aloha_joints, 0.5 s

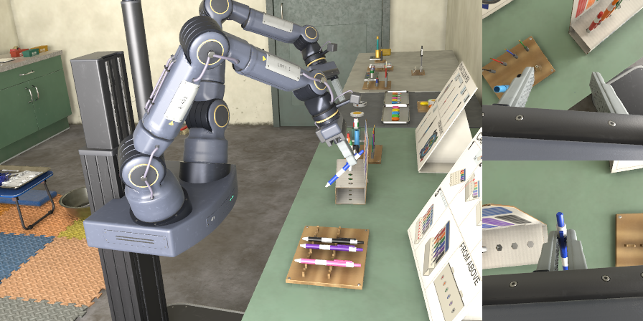R joints -30 41 7 91 -48 44 58, 530 49 151, 45 9 -89, 13 -99 -4, 10. L joints 72 3 36 99 15 58 -82, 411 415 215, 43 -31 -85, -57 -82 0, 70. Torso joints 444. Base. Camera 734 -1239 640, -35 87 -34, 94 34 -8
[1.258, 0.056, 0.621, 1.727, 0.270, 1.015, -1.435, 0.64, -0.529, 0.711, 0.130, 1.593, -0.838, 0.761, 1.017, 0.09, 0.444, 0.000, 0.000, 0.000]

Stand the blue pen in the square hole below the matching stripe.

[1.256, 0.057, 0.621, 1.727, 0.268, 1.014, -1.432, 0.64, -1.091, 0.848, -0.253, 1.762, -1.672, 0.633, 2.126, 0.06, 0.444, 0.000, 0.000, 0.000]
